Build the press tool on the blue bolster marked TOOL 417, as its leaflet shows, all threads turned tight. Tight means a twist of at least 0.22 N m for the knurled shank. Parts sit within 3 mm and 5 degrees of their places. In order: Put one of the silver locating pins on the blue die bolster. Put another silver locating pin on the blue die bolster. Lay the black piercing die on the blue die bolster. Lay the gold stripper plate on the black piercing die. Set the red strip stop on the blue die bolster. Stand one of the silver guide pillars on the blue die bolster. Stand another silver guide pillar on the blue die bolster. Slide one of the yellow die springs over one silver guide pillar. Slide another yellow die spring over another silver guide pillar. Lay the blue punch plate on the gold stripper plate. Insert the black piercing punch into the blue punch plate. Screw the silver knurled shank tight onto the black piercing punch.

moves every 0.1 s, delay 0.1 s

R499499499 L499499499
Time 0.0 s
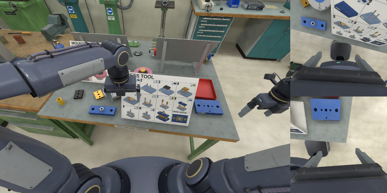C552 R623619317500600500600500503110e580534257 L478608329500600500600500503110e429533270 E498552

R500496500
R501491501
R501485501
R501481501
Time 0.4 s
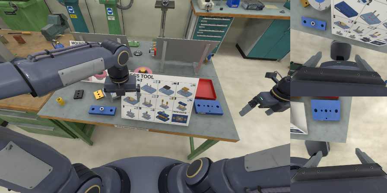C552 R623617317500600500600500503110e580535257 L478608329500600500600500503110e429533270 E498552

R500481501
R500486500
R500491500
R499494499
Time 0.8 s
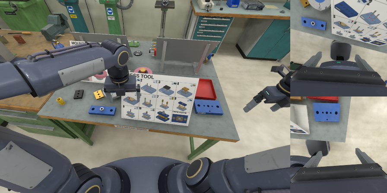C552 R624610318500600500600500503110e579534256 L478608329500600500600500503110e429533270 E498552

R499497499
hold
R499499499
hold
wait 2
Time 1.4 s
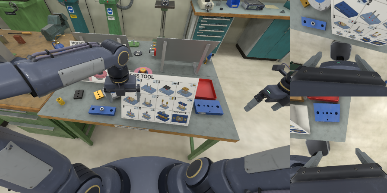C552 R624609318500600500600500503110e579534256 L478608329500600500600500503110e429533270 E498552

hold
hold
R499498498
hold
R499499498
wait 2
R499498499
R499493499e500494500 L499494498e500494500
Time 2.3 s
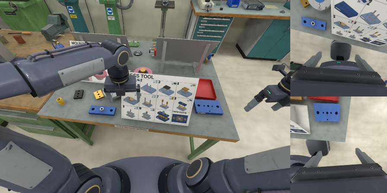C552 R624609318500600500600500503110e579534255 L478608329500600500600500503110e429533270 E498552

R499485499e500485500 L499485498e500486500
R499478498e500479500 L500479499e500479500
R499478498e500478500 L499478499e500478500
R500481499e500480500 L499481499e500480500
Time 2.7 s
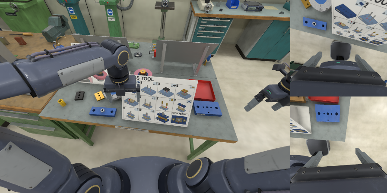C552 R624609318500600500600500503110e579534255 L478608329500600500600500503110e429533270 E498552

R499487499e500486500 L499487499e500486500
hold
hold
hold
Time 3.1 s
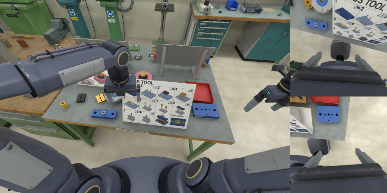C552 R623610318500600500600500503110e579534255 L478609329500600500600500503110e429533270 E498552

hold
hold
B502502502
B507508509
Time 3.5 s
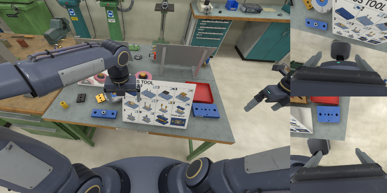C552 R623609318500600500600500503110e579534255 L478608329500600500600500503110e429533270 E498552

B515518519
B524527528
B531536537
B536542544
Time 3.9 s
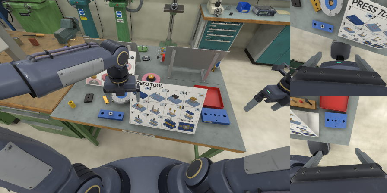C552 R623609318500600500600500503110e580534253 L477608330500600500600500503110e431533270 E498552

R499499500 B539546549
B540549551
B540548550
B537544546
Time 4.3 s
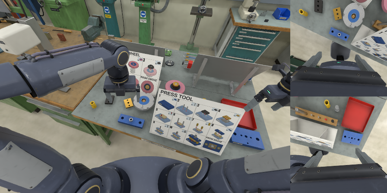C552 R623609318500600500600500503110e582534251 L478608329500600500600500503110e432533269 E498552

B533540542
B527533534
B521523525
B513513515
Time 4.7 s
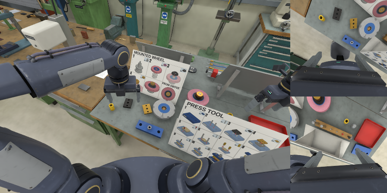C552 R624609317500600500600500503110e581534253 L478608329500600500600500503110e432533269 E498552

hold
hold
hold
hold
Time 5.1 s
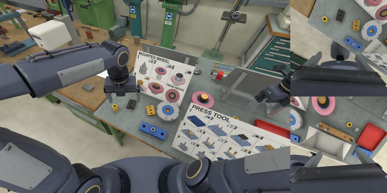C552 R624609317500600500600500503110e578534255 L478608329500600500600500503110e429533270 E498552

hold
hold
hold
hold
E487501
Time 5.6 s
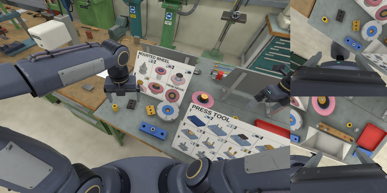C552 R624609318500600500600500503110e579534255 L478608329500600500600500503110e429533270 E498552

E460502
E426504
E395506
E376508
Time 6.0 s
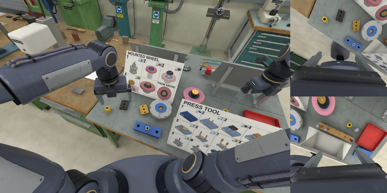C552 R610609334500600500599500517110e575534266 L465608326500600500599500516110e425533260 E490552

E371508
E381507
E408506
E443504
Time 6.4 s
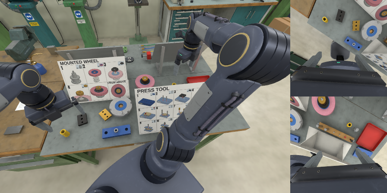C554 R535608378500600500573500568110e543533302 L418607291500600500573500568110e421532214 E457554

hold
hold
hold
hold
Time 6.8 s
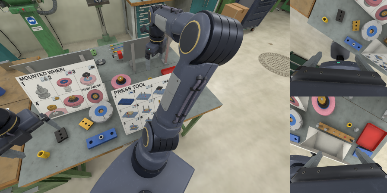C555 R514608382500600500563500578110e532533307 L410607279500600500563500578110e424532203 E448555

hold
hold
R498504499500498500460
R495512499500495500460
R489525499500492500460
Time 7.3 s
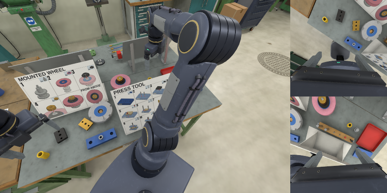C555 R513610382500600500561500579110e532533308 L410607278500600500563500578110e424532203 E448555

R483537499500489500500
R480545499501487500460
R481548500501485500460
R487550501500484501460
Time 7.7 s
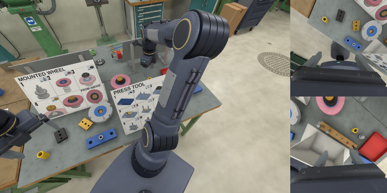C555 R504629382501600500543500590056e530536317 L410607278500600500563500578110e424532203 E448555

R495552502500483501500
R507552504501484500500
R515548505501487500500
R518542505500490500500
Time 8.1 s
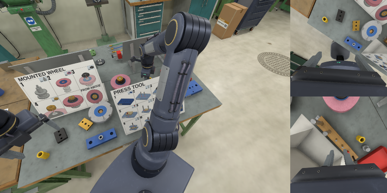C555 R505649384500600500524500597030e528540326 L410607278500600500563500578110e424532203 E448555

R517534505500492500500
R513525503501494500500
R509518501501496500500
R505510500501497500500
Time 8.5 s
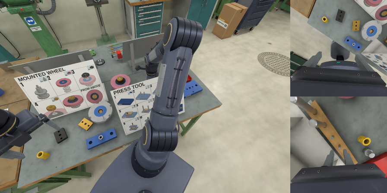C555 R512664386500600500512500599030e528547336 L410607278500600500563500578110e424532203 E448555

R502505500
R500502499
R500500499500500500500
hold
